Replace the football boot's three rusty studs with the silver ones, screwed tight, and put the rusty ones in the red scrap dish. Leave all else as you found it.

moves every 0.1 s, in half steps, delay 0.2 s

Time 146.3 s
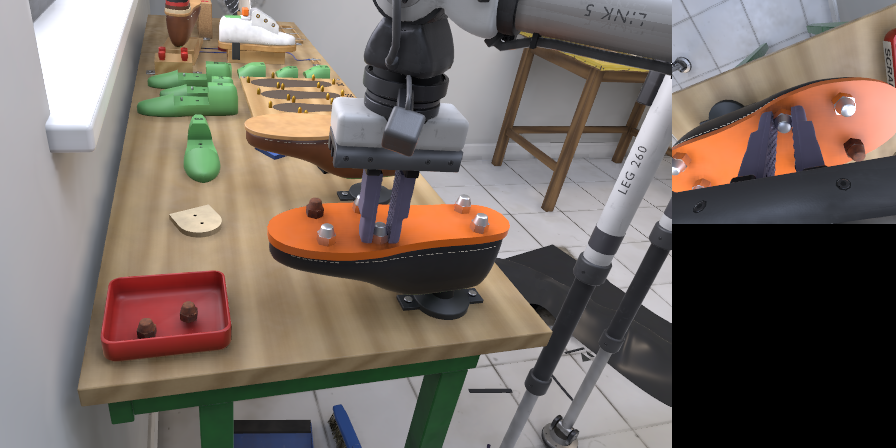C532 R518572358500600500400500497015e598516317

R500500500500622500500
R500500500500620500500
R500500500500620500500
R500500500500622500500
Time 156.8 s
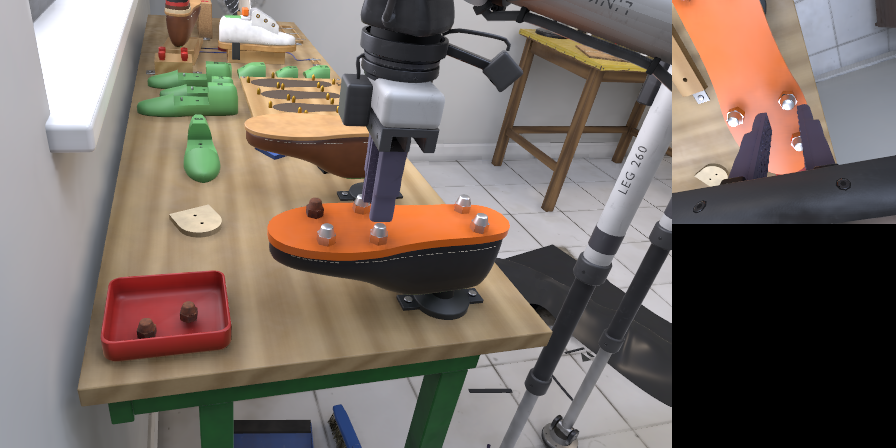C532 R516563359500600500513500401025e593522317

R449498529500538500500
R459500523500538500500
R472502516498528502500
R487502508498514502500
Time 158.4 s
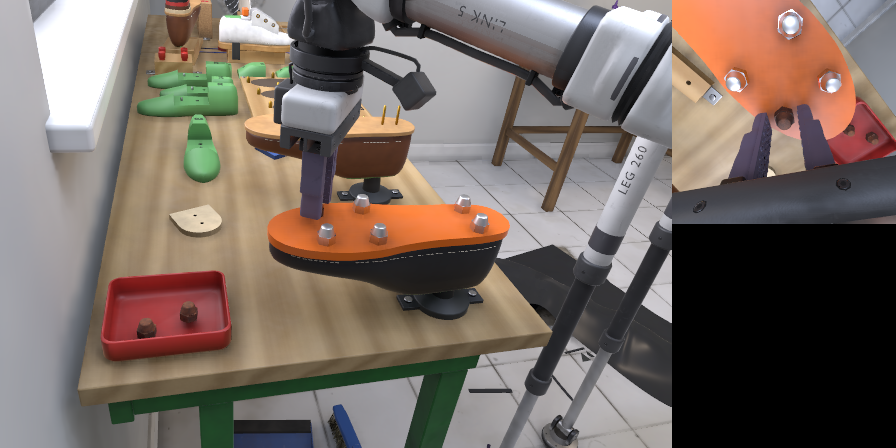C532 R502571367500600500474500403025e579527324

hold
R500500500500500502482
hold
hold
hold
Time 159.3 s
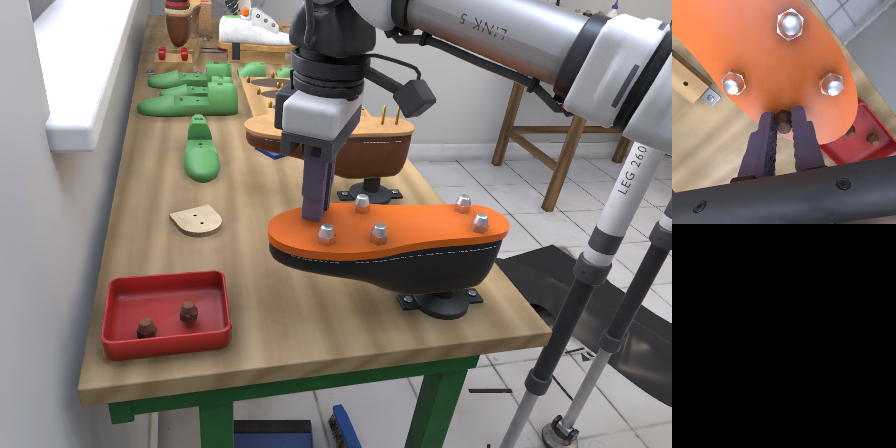C532 R502572367500600500474500403015e579528323

R500500500500454500500
R500500500500406500500
R500500500500380500500
R500500500500378500500
R500500500500378500500
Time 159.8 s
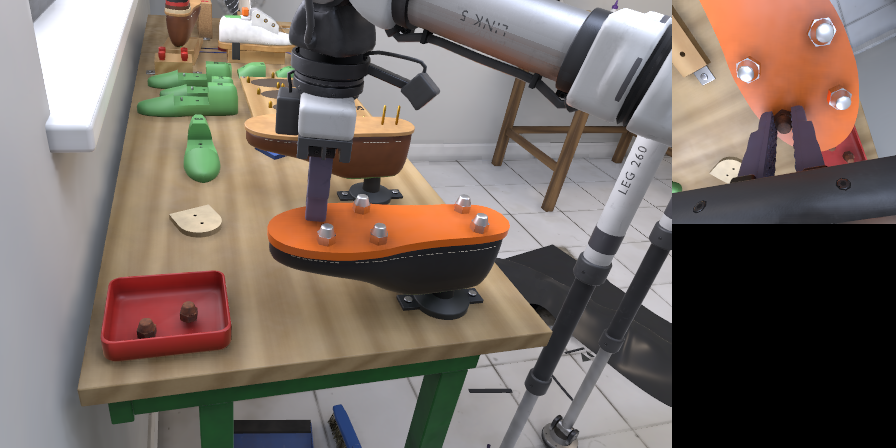C532 R502572367500600500514500401015e580527324

R500500500500378500500
R500500498500378500500
R500500498500378500500
R500500498500380502500
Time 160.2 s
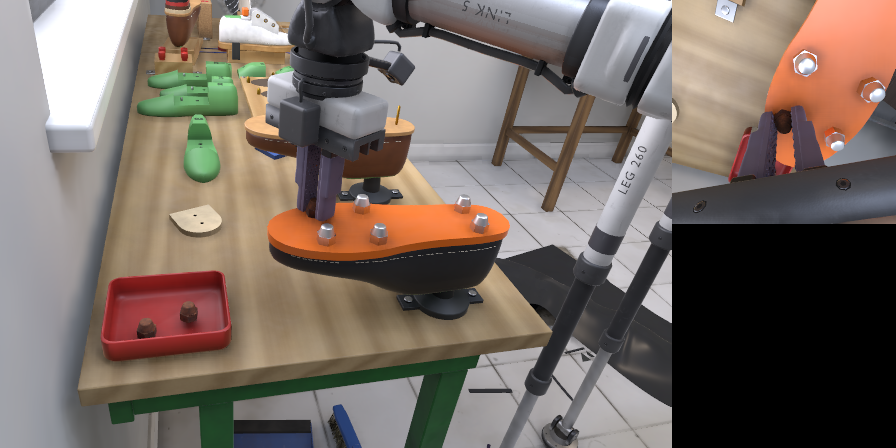C532 R502572368500600500583500444015e580523324

R500500498500380502500
R502500498500378500500
R502500498500378500500
R502500498500378500500
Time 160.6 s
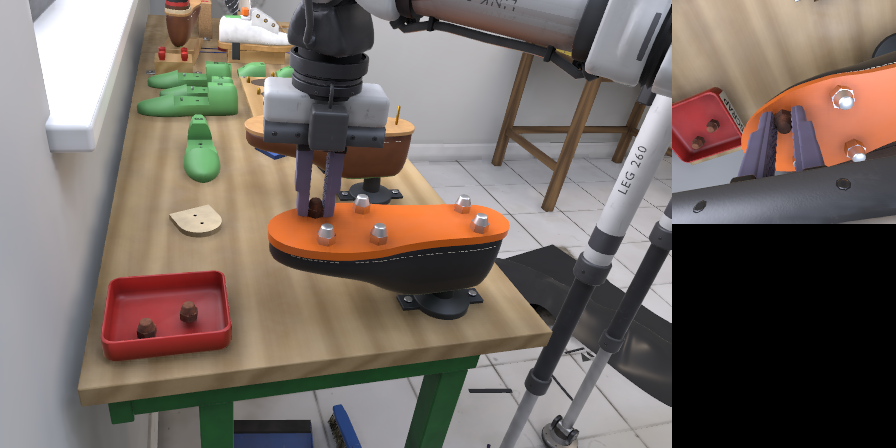C532 R502572368500600500597500523015e581518325

R502500498500380500500e502496500
R502500498498378500500
R502500498498378500500e502496500
R502500500498378500500e502504498
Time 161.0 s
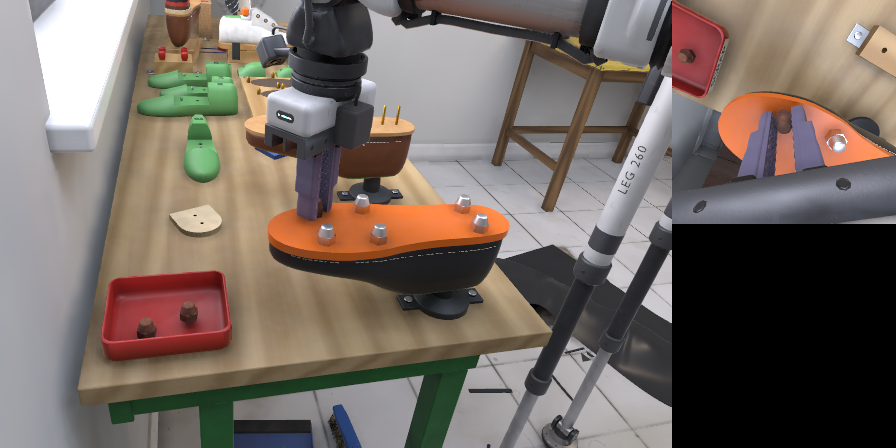C532 R502572368500600500548500588015e582514326

R502500500500380500500
R504500499500380500500e504496499
R504500499500378500500e502502498
R502500500498378500500
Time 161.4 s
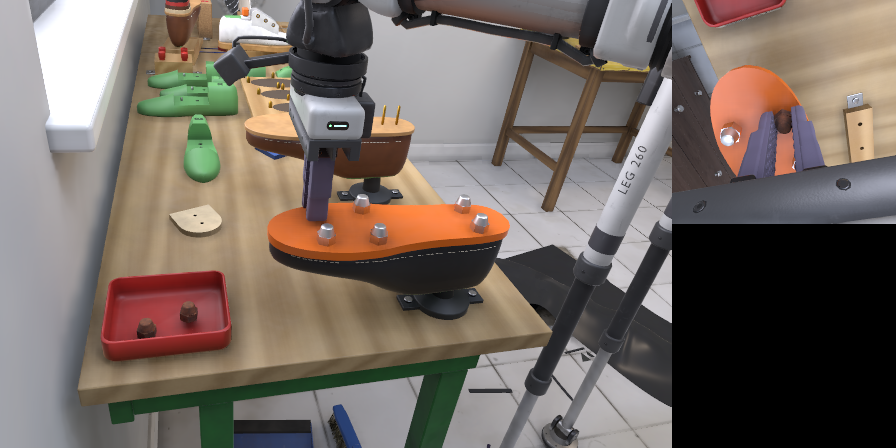C532 R502572368500600501467499595015e582515326

R502500500500380500500e498502500
R502500500500380500500e498506498
R502500500500380500500
R502500500500380500500e501488504
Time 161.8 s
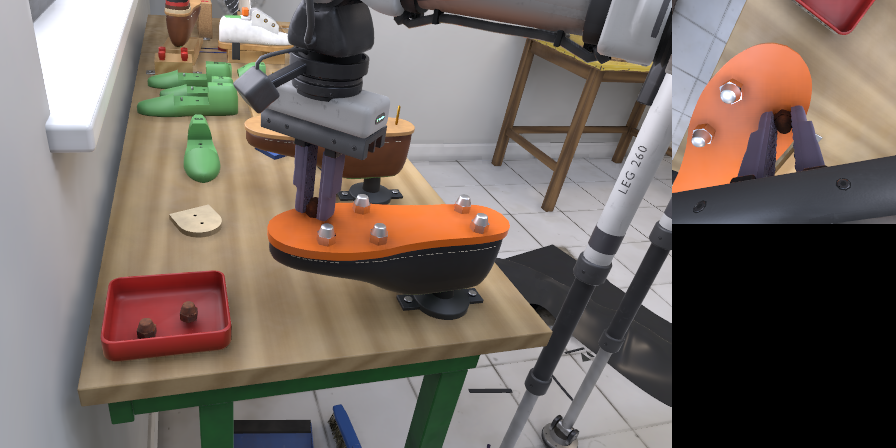C532 R502572367500600500408500539015e582514326

R502500500500388500510e498504500
R502500500500426500500
hold
hold
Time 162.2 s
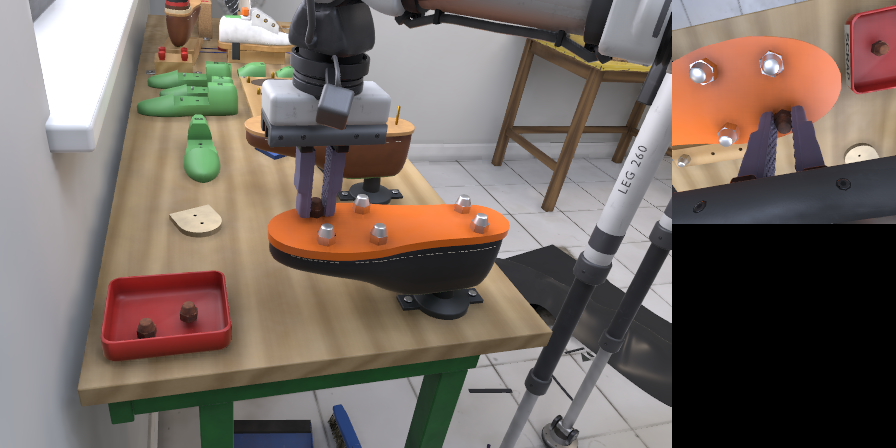C532 R502572367500600500407500463015e582514326

hold
hold
R498500502500508500500
R498500502500546500500
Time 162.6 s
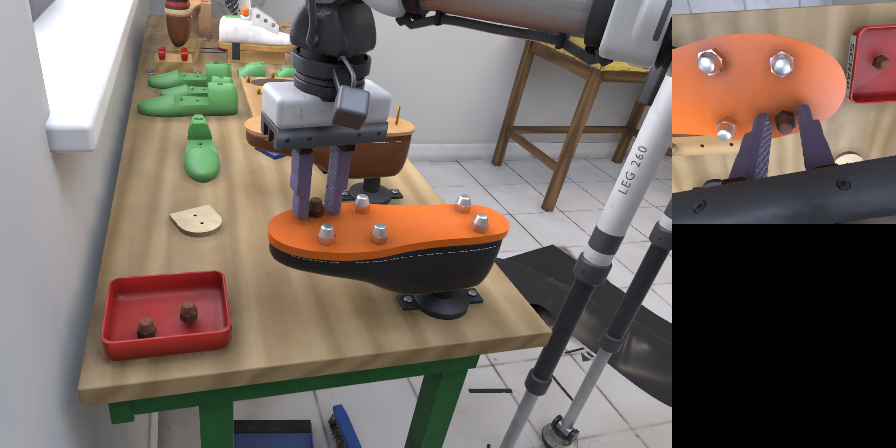C532 R502572367500600500410500457025e582514326

R500500500500588498500
R500500500500614498500
R500500500500620500500e493532493
R500500500500622500500
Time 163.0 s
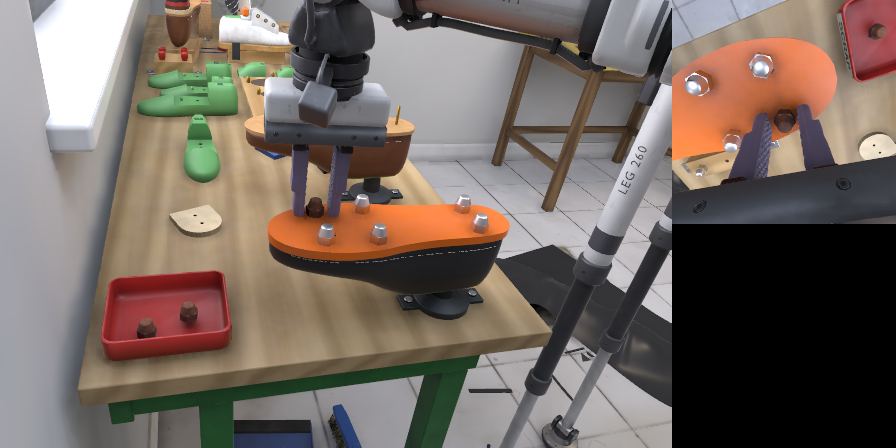C532 R502572367500600500400500495025e582516326

R500500500500622500500
R500500500500622500500
R500500500500622500500
R500500500500622500500
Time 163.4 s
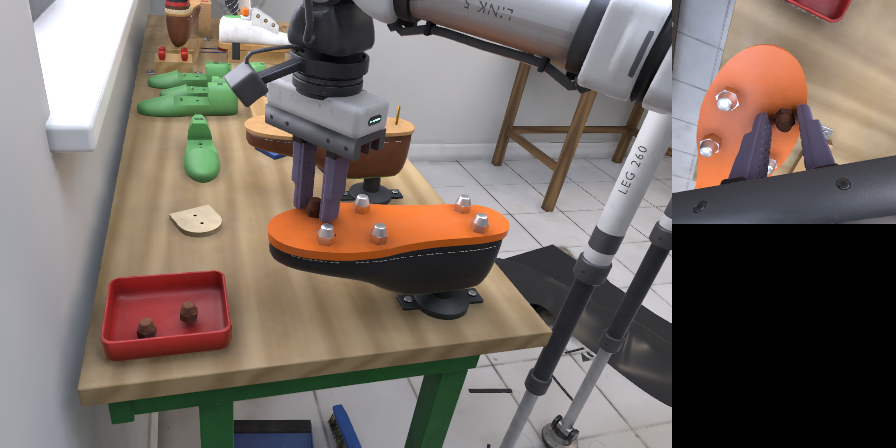C532 R502572368500600500430500571025e580522324

R500500500500620500500
R500502500500620500500
R500500500500622500500
R500500500500622500500
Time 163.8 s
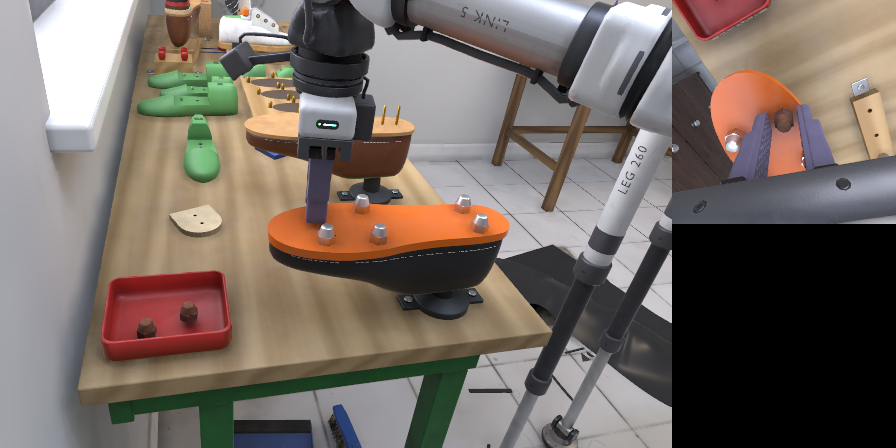C532 R502572367500600500505500600025e580525324

R500500500500620500500e494524499
R500500500500620500500
R500500502500622500500e500500500
R500500500500622500500e502482502
